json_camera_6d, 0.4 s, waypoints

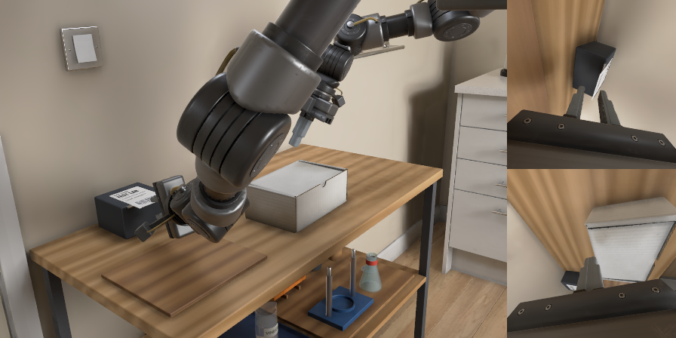R 101 -68 1194, -42 89 19, 74 46 -49, 0. L -193 79 1005, -49 8 87, -29 -95 -8, 26. Base. Camera 1265, -4 -95 -32
{"right": {"position": [0.101, -0.068, 1.194], "rotation": [0.520, 0.065, 0.852, 0.742, 0.461, -0.488], "gripper": 0.000}, "left": {"position": [-0.193, 0.079, 1.005], "rotation": [-0.824, 0.287, -0.489, -0.287, -0.955, -0.076], "gripper": 0.026}, "base": [0.000, 0.000, 0.000]}

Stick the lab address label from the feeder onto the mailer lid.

{"right": {"position": [0.101, -0.068, 1.195], "rotation": [0.520, 0.065, 0.851, 0.741, 0.461, -0.488], "gripper": 0.000}, "left": {"position": [-0.199, 0.076, 1.015], "rotation": [-0.818, 0.297, -0.492, -0.295, -0.952, -0.083], "gripper": 0.026}, "base": [0.000, 0.000, 0.000]}
